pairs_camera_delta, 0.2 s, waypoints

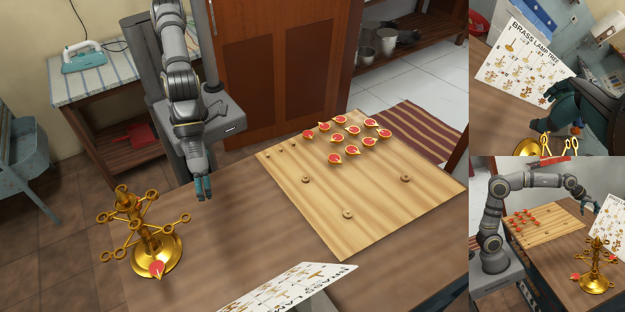R -63 63 693, 10 70 71, 10 70 -70, 49, tips 13 8 104, 18 70 105, 3 70 105. Base. Camera 830, -12 -69 -71

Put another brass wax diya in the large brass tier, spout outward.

position x=+64 y=-13 z=+35 rotation rx=-1.3 ry=-8.8 rz=-9.5 grip=+1 thumb thumb_x=+0 thumb_y=+0 thumb_z=+0 index index_x=+0 index_y=+0 index_z=+0 middle middle_x=+0 middle_y=+0 middle_z=+0 | base forward=+0 left=+0 turn_left=+0.0
